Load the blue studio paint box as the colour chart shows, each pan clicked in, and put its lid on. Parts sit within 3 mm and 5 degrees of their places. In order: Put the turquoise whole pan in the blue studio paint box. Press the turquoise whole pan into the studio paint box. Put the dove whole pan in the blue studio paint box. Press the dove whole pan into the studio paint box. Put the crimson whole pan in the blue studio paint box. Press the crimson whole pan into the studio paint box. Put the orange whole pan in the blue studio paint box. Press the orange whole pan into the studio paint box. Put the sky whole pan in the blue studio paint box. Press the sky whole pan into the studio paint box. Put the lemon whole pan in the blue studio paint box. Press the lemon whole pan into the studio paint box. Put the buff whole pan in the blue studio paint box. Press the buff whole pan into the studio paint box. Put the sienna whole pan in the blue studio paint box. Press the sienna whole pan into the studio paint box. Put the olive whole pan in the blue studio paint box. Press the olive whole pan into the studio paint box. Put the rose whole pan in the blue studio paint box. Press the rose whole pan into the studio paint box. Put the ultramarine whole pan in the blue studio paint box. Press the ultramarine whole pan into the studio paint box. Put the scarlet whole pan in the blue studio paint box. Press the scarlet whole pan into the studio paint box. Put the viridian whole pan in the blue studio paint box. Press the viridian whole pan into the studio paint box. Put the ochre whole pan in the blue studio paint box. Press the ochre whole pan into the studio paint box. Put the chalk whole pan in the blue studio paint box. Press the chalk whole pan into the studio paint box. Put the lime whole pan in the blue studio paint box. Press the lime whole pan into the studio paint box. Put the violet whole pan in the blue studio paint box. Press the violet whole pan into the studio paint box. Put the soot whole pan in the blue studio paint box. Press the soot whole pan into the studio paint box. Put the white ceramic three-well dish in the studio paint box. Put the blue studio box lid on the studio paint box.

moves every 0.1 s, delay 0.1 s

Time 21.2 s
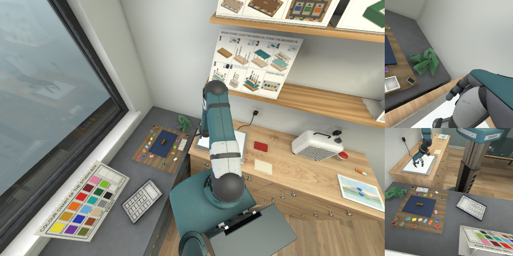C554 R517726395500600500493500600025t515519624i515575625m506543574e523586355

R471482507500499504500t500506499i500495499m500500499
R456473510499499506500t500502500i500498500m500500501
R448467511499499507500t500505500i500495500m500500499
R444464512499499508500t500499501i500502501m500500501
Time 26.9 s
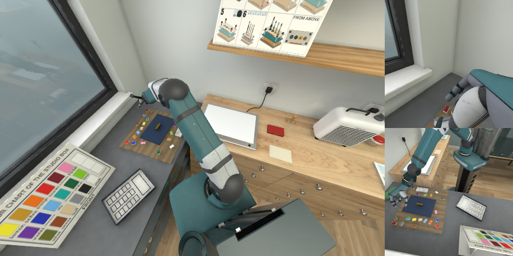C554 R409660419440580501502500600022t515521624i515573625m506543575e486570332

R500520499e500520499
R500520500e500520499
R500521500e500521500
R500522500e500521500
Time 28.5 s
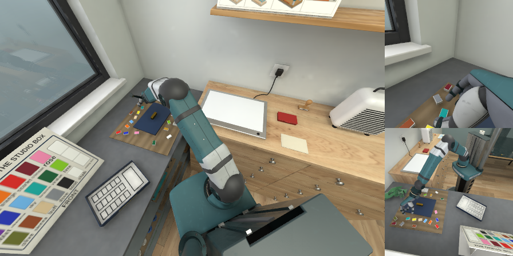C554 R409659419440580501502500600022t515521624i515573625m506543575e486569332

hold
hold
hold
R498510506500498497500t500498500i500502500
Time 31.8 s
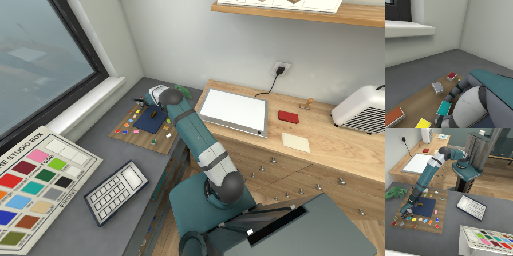C554 R406674426447585498497500600016t516525624i516568625m506543575e482583339

Rt500505499i500495499m500500498
Rm500500497
Rt500506499i501494499m500500497
R500494500t499503499i500496499m500500497
R500487500m500500497
R500482500t500503499m500500497
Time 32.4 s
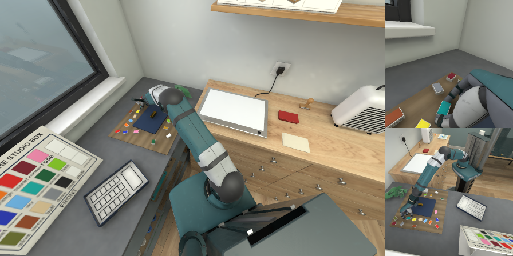C554 R406672426447585498497500600015t515525624i515567625m506544570e482582338

R500483500
R500489500
hold
hold
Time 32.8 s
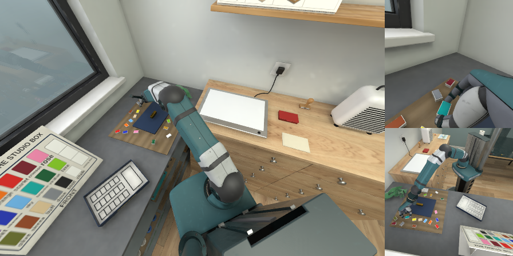C554 R406667426447585498497500600015t515525624i515567625m506544568e483579337

hold
R500495489500499500500
R500490475500498500500
R500491456500496501500
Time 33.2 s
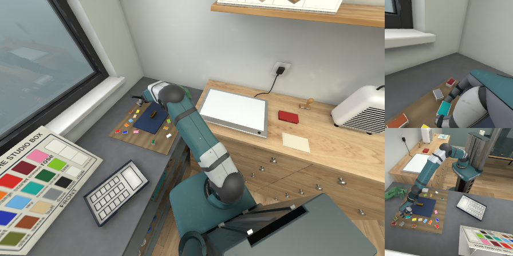C554 R406665421447585498496500600015t515525624i515567625m506543568e484575335

R499496441500495501500
R498499432500494501500
R498499429500493501500
R498500428499492501500t501505499m500500499
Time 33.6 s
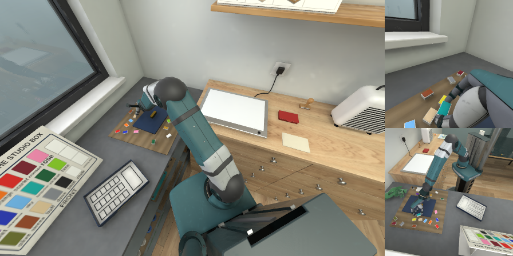C554 R406664399446584495489499599015t515525624i515567625m506543568e484565327

R497501427499492501500t501506499i501495499
R496501427499491501500m500501498
R496501427499491501500t501507499i501494499m500501498
R497500427499490501500m500501498
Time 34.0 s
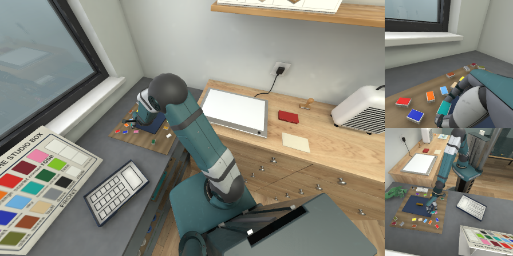C554 R406664367445583487477499597015t515526624i515567625m506544567e486553312

R497500426499489501500t500506499m500500498
R496500426499489501500
R496501426499488501500
R496501426499487501500
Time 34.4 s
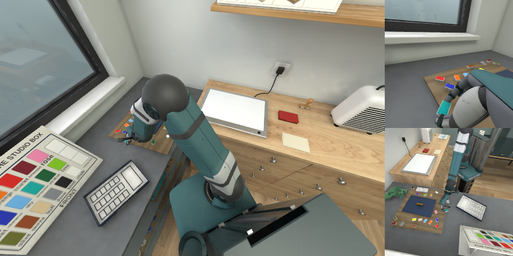C554 R405664338446582479462499593014t515526624i515567625m506544565e486548301

R496501425499487501500
R496500426498487502500
R496500426498486502500
R496500426498485501500
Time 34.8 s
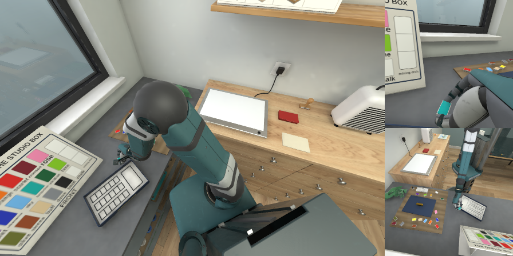C554 R404664310449580468446500584014t515526624i515567625m506544565e486545291

R496501427498485501500
R496503434498486501500
R497505445499489501500
R498511461499492501500
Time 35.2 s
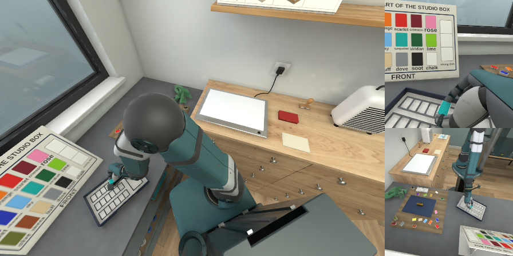C554 R404665287455579459433500574014t515526624i515567625m506544565e485544284

R499516475499495501500
R499512486t501504500i501495499
R499505494t500503500i500496499m500500501
Rm500500502
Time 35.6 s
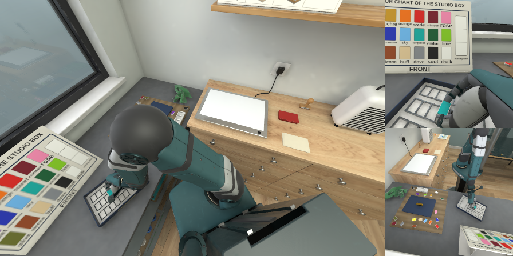C554 R403669278456578456429500570015t515525624i515567625m506544565e479548280

R500500499
Rm500500502
hold
R500502500500500499500
R500507500501499499500
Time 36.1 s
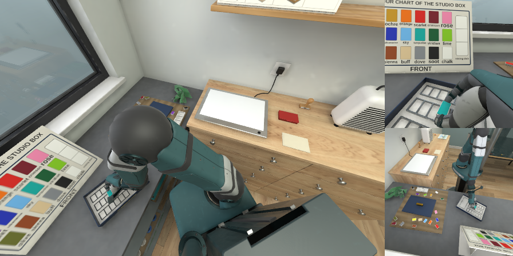C554 R403669278457578456429500570015t515525625i515567625m507544567e479548280

R500509500
R500508500
R500505500
hold
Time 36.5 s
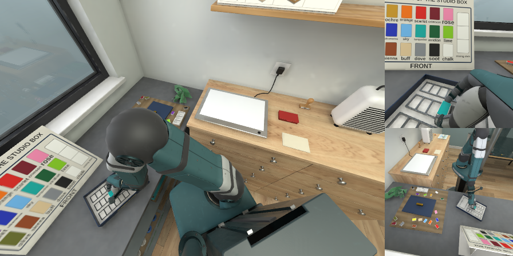C554 R403672278458579456428500569015t515525625i515567625m507544567e477549280

hold
hold
Rt500502499i501497499
Rt500501500i500499500
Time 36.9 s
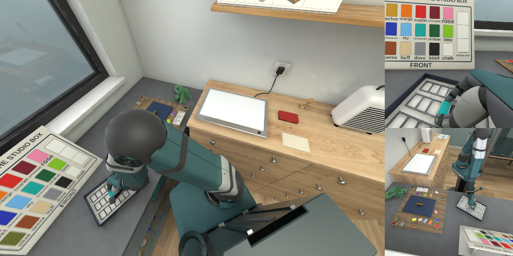C554 R403673278457579456428500569015t515526624i515568625m507544567e476550280

Rt500499500i500501500
Rt500497500i500503500
Rt500497500
hold
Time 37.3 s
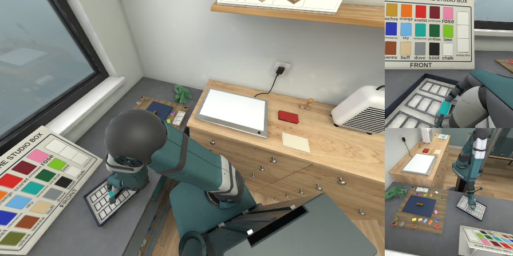C554 R403673278458579456428500569017t515525624i515569625m507544567e476550280

Rm500500502
R500499500t500499500m500499503
R500497500500500499500
R502491499500500497500m500500502
R504484497500499494500m500500502
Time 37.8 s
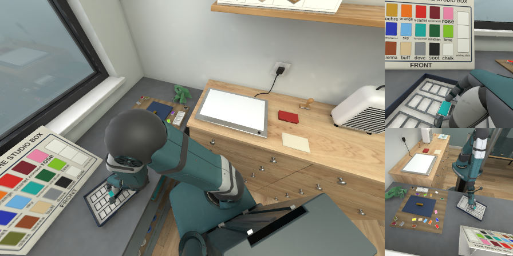C554 R403673278458579456428500569019t515523624i515571625m507543570e477550280

R508485492500498488500m500500502
R510492488500496482500m500500502
R507499491500497486500m500500502
R502504497m500500502
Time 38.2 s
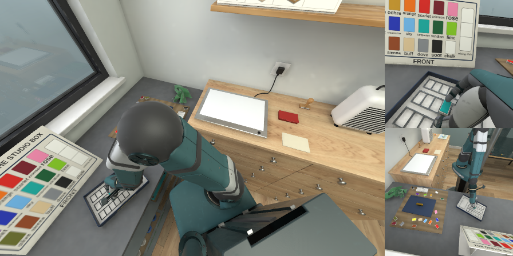C554 R406668275472585455427512567020t515522624i515571625m507543572e485544279

R500508500
R499508501
R500509500
R500511499
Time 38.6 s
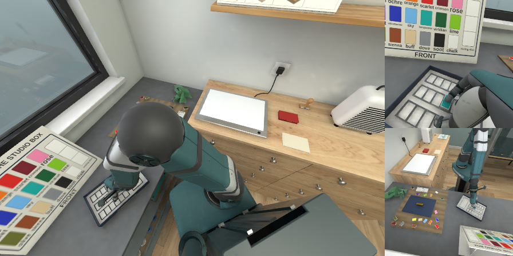C554 R407669274476586455427515567019t515522624i516569625m507543574e484544279

R501511499i499504501
Ri498506502
R502509497
Ri497509502
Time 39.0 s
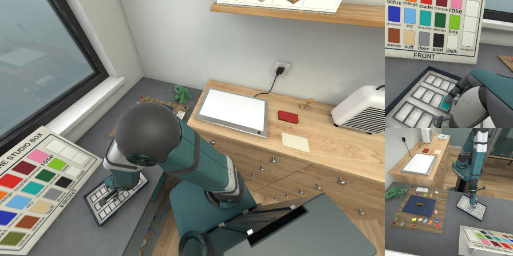C554 R406670275475586455427514567017t515522624i517566624m507543574e483545279

R502507497i497510502
R502496500499501498500i496511502
R501485507499503498500t500499500i496513502
R499481526499507500500i497512501
R499485544499512502500i501500500
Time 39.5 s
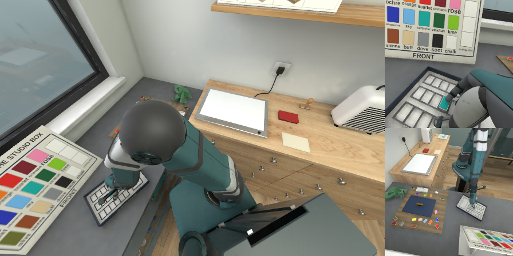C554 R407668276476586455428515568022t515522624i514575626m507543574e486543279

R499492559499516504500i502495499
R498497567499517504500i502494499
R498499571500517504500
R499501572500517505500
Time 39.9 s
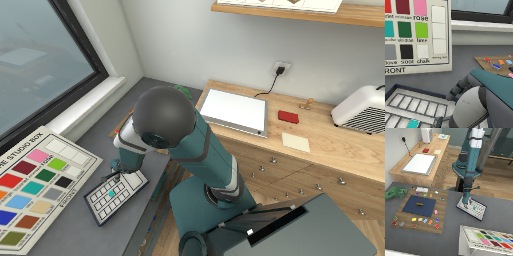C554 R406663297464584459442514580022t515521624i515574626m507543574e489542286

R499501573500517505500i500499500
R500501574500516505500
R499500574501515505500
R499501573501515505500
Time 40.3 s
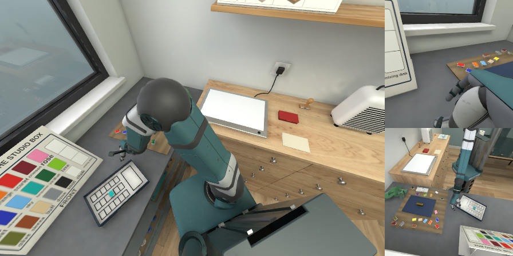C554 R404663325450581469461511591022t515521624i515573625m507543574e487545296

R499501573501514505500
R500501573502514505500
R500500573502513506500
R500500573502512506500
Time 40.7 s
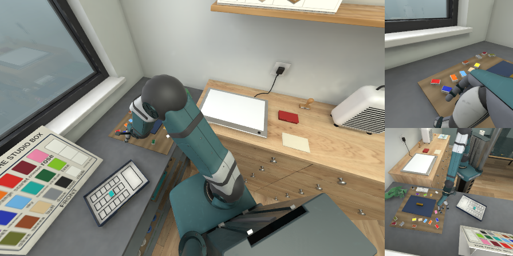C554 R403664354440577480479509597021t515521624i515573625m507543574e485551307

R500501573502512505500
R500501573502511505500
R499501573503510506500
R499501572503510506500
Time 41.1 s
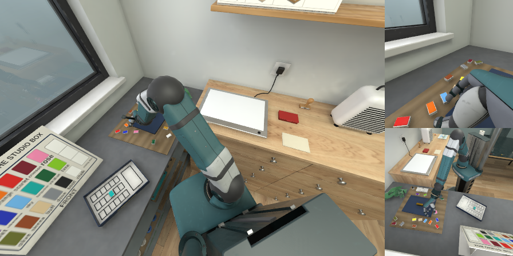C554 R401664383432573492494506600021t515521624i515573625m507543574e483559319

R500501572503510506500
R500500571503509505500
R500502564503508505500
R500503556503506505500
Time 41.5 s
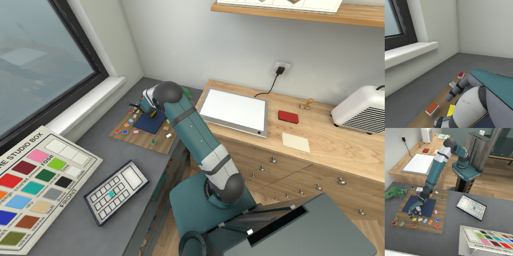C554 R400664411427568503507503600021t515521624i515573625m507543574e482571330

R501507542502505504500
R501510529502503502500
R502508515
R501504506501501501500
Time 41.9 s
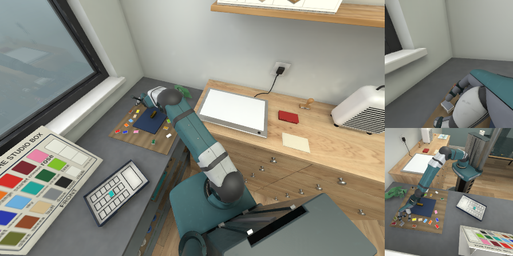C554 R399666429424565510514501599021t515521624i515573625m507543574e481583338

hold
hold
R498503508
R496507514
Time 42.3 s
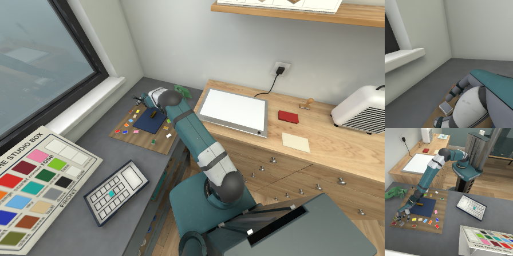C554 R399667431424564511514500599021t515521624i515573625m507543574e481586339

R496510515500501500500
R497511510
R499511505
R500512502
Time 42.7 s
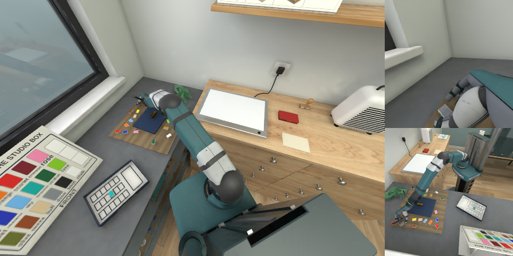C554 R398671435424564511515500599021t515521624i515573625m507543574e480592341

hold
hold
hold
Rt500512500i500488500
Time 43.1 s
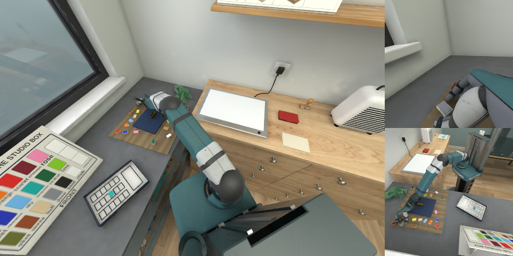C554 R398674436424564512515500599021t515521624i515573625m507543574e480594342

hold
R500500500t500502500i500498500
Rt501505499i501496499m500500498
Rm500500497
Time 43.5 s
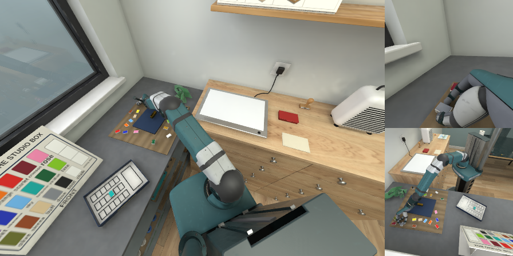C554 R398674436424564512515500599008t515530625i515564626m507543574e480594342

Ri500495499m500500497
Rm500500497
Rt500503499
Rm500500498
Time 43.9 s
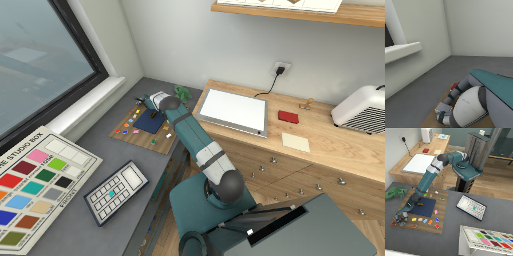C554 R398674436424564512515500599007t515531624i515563625m507543570e480594342

hold
hold
R505491495
R511483490
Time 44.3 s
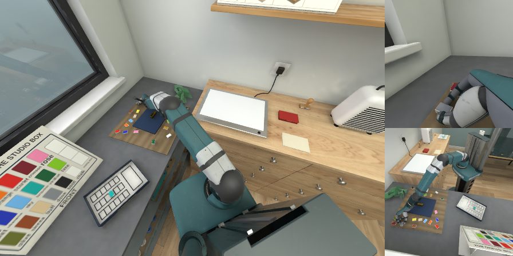C554 R398674436424564512515500599007t515531624i515563625m507543569e480593341

R518486483
R521498480
R515510485
R507515492500500500500
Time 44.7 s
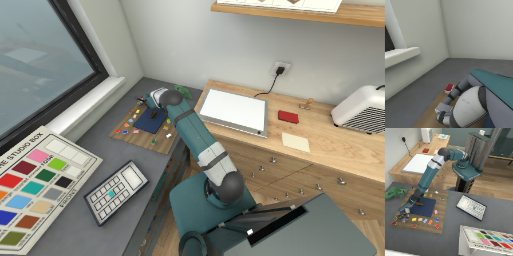C554 R404669430424564512516500599007t515531624i515563625m507543569e482584339

R502513497
hold
hold
hold
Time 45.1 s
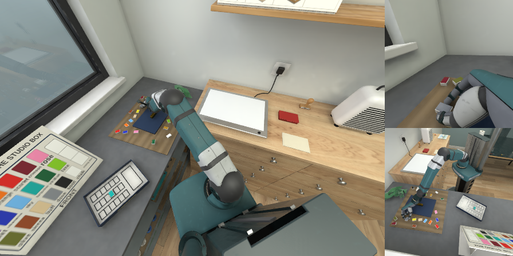C554 R406674428424564513516500599007t515531624i515563625m507543569e482584339

Rt500502500
R500500500t500501500i500499500
Rt500499500i500501500
Rt500497500i500504500
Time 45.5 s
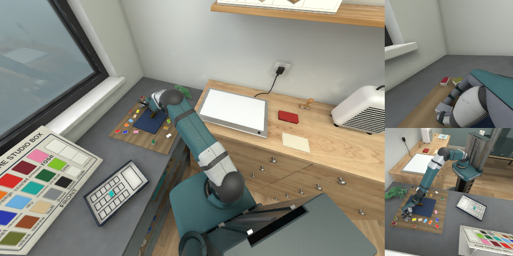C554 R406674428424564512516500599008t515531624i515563625m507543569e482584339

Rt500497500
hold
Rt500498500m500500502
Rt500498500i500501500
R500499500499500499500t500494500i500506500
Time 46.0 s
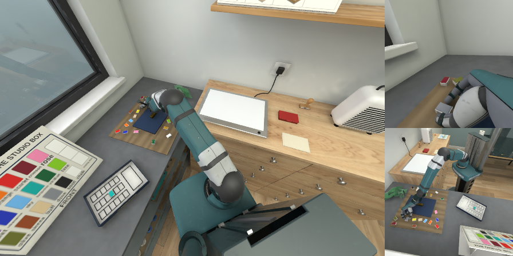C554 R406674428424564512516500599012t515528624i515567625m507543570e482584339

R499493501499497493500t500492500i500508500m500500502
R498487501499493486500t500493500m499500502
R497486501499488479500m499500503
R496490502499484475500
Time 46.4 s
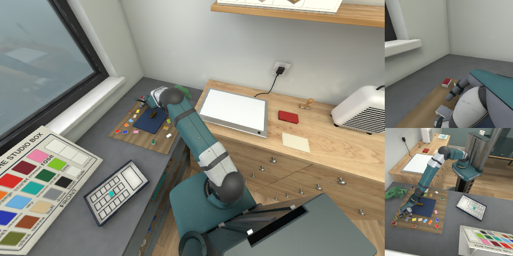C554 R406671428432573507510499600024t515520624i515574625m506543572e483582339

R496493502500481474500
R496494502501479475500
R496495501503478477500
R496496501505477479500
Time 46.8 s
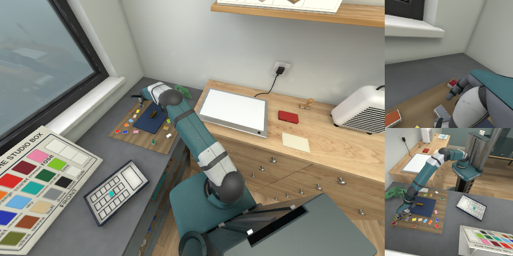C554 R405669428463593493482500598025t515519624i515575625m506543574e482585339

R496497500507475481500
R496497499508474482500
R496497498510474483500
R497498497511474485500
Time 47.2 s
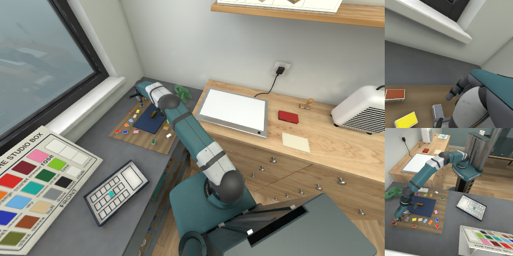C554 R405668428492600495449500586025t515519624i515575625m506543574e479591340

R497497497512474486500
R497498497513474487500
R498499497515474488500
R499499496517475489500
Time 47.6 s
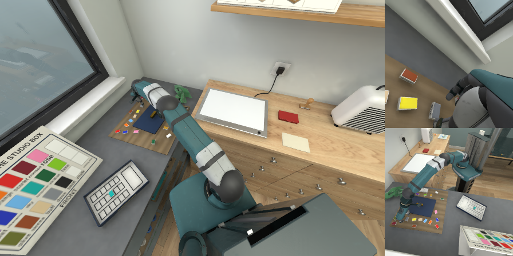C554 R404667428510598514421500562025t515519624i515575625m506543574e478592339

R500498495518476490500
R500499495518478491500
R500500497512486494500
hold
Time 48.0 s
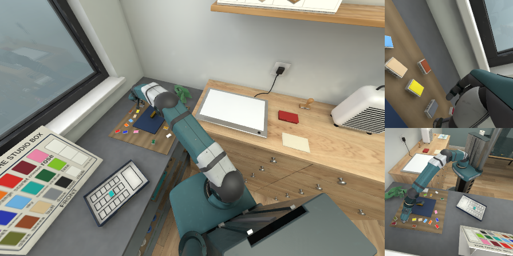C554 R404666427515589543405500532025t515519624i515575625m506543574e478584336

R500500501501499500500
hold
hold
R500507499498502501500
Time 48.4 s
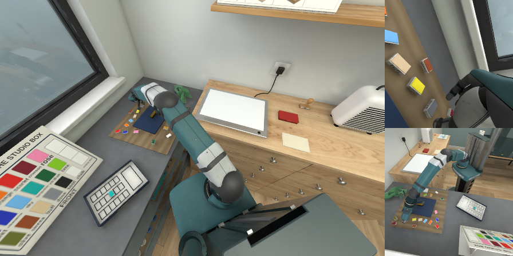C554 R404666427514589544405500531025t515519624i515575625m506543574e478584336

R500514498496504501500
R500517499496503501500
R500515500t501505500i500495500
R501509500i500491500
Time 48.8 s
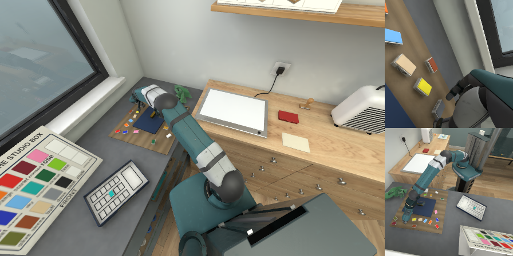C554 R404672427515591540406500535024t515520624i515575625m506543574e477588337

Rt500505500i500496500
R500500500t500504500i500495500
Rt500503500i500497500
Rt500501500i500499500
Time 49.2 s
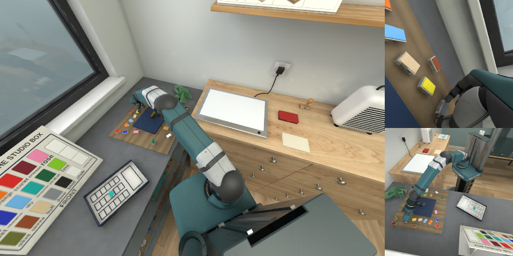C554 R404673427515591540406500535015t515525624i516568625m506543574e477589337

R500500500499502501500
R500499502492509504500m500500499
R501499504486517507500t500501500i500498500
R501499504483522509500
